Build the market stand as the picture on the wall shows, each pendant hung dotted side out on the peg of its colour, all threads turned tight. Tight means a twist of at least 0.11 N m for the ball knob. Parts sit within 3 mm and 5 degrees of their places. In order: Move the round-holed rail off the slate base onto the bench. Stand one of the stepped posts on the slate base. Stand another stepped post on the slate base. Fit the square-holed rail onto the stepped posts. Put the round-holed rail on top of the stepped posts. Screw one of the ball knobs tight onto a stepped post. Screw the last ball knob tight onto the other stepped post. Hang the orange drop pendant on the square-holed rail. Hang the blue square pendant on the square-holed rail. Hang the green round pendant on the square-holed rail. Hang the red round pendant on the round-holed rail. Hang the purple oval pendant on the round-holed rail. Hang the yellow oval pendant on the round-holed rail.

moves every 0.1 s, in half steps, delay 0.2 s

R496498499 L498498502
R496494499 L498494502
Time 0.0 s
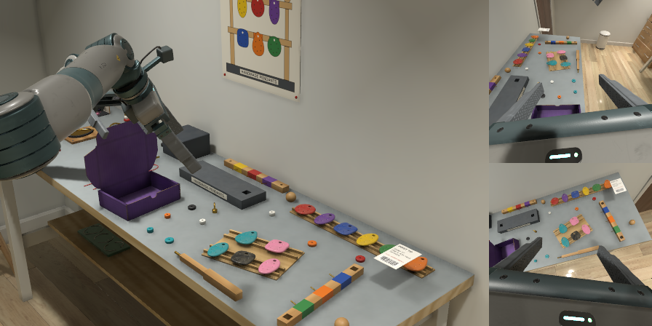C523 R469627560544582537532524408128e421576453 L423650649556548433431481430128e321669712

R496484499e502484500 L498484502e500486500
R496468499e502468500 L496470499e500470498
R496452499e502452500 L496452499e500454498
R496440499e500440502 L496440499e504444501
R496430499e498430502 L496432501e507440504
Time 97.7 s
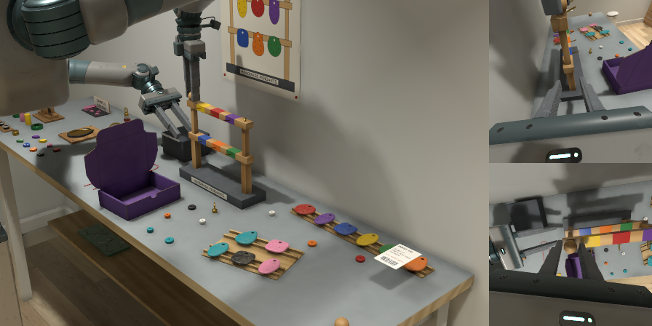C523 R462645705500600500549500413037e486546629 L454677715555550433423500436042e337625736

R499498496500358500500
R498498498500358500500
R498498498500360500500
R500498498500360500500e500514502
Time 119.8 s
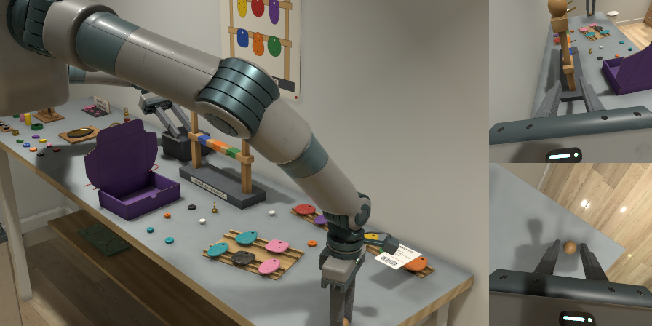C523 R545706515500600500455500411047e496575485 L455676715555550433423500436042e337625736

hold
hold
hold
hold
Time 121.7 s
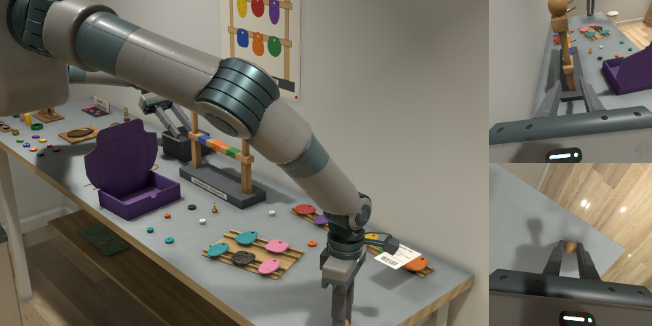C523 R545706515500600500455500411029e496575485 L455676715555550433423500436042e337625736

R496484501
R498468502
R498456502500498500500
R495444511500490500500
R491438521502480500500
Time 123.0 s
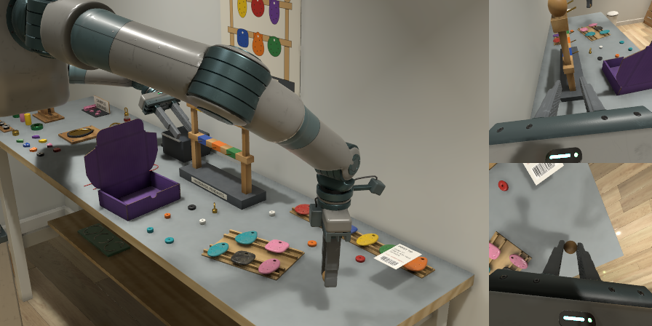C523 R540686532498600503509503400029e493569480 L455677715555550433423500436042e337625736

R469462585505420503500
R469462585505420503500
R469464583508420502500
R469464583508420502500
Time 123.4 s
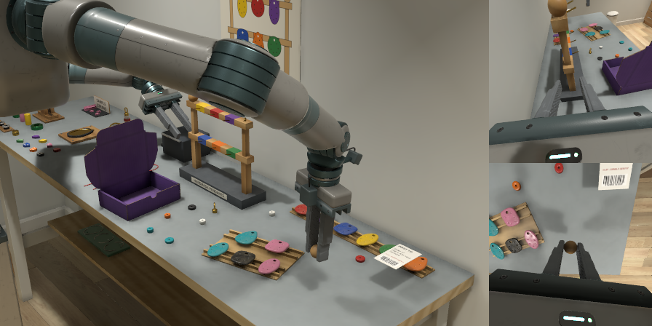C523 R535681546495600504553507416029e496567484 L455676715555550433423500436042e337625736

R471464584508420502500
R469464583506420501500e536490551
R471464584506420501500e537490555
R471464584506422499500e535488555
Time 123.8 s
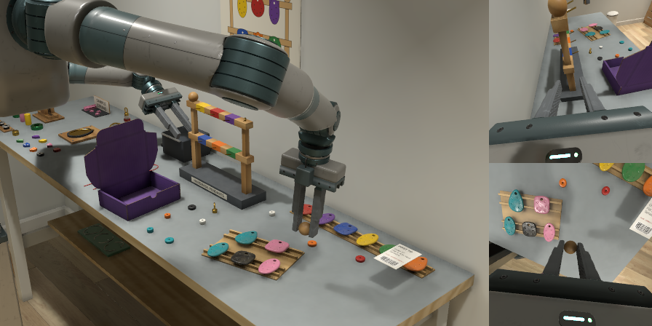C523 R530675561491599505586510450029e501567490 L455676715555550433423500436042e337625736

R472464582507422497500e534492559
R472464582507420497500e533488556
R471464584509420498500e533488563
R471464584509420498500
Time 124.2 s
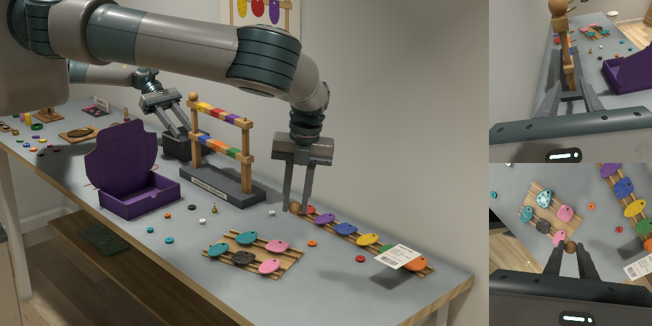C523 R525669575490599504599510495029e506565498 L455676715555550433423500436042e337625736

R471462584507422497500
R472464582507422497500
R472464582507420497500
R472464582506420499500
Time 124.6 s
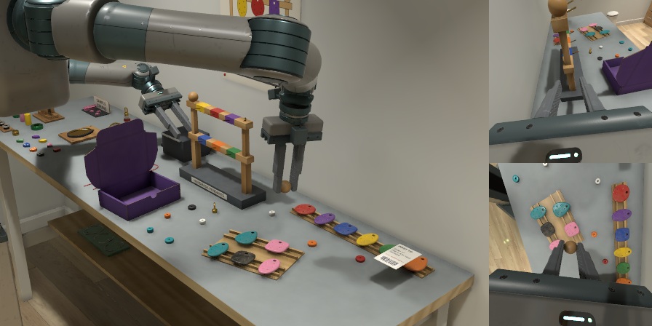C523 R521663589490599503591508541029e511562509 L455676715555550433423500436042e337625736

R471464584507420497500e526484577
R474464582507420497500e523482581
R472464582507420497500e521482582
R472464582507420497500e518484586
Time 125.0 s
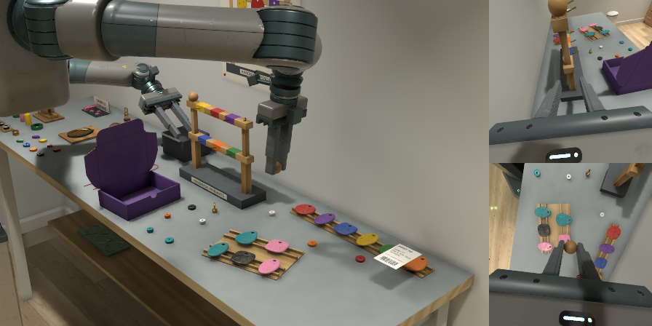C523 R516657603490599502562505578029e516561521 L455676715555550433423500436042e337625736

R474464582505420497500
R474464582505420497500
R474464582505422495500
R474464580505422495500
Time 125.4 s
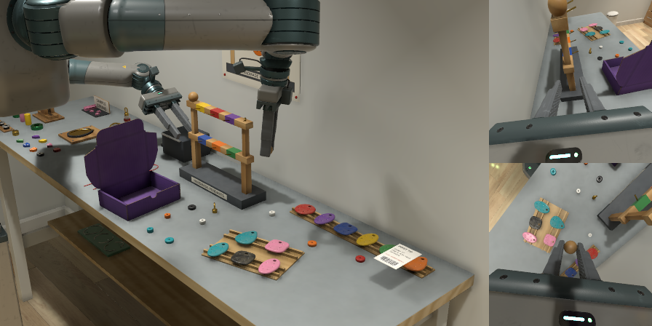C523 R512651618491600500519501598029e519557534 L454677715555550433423500436042e337625736

R474464580503420495500
R474464580503420495500e500478594
R474464582503420495500
R474464582503420495500
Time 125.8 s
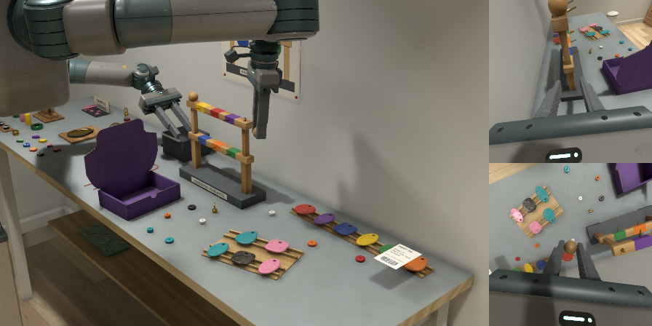C523 R508646632493600499473499596029e520555549 L454676715555550433423500436042e337625736

R474466582505420495500
R474466580505422495500
R477472575505426495500
R479480567503432497500
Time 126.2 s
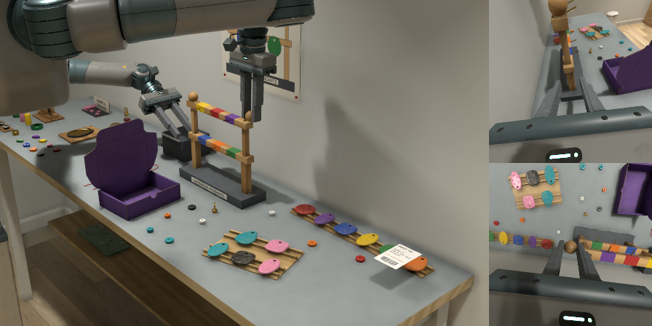C523 R503640646497600498432499573029e519551564 L454677715555550433423500436042e337625736

R484492554503446497500
R487504540503460497500
R493516521502476498500
R494524509
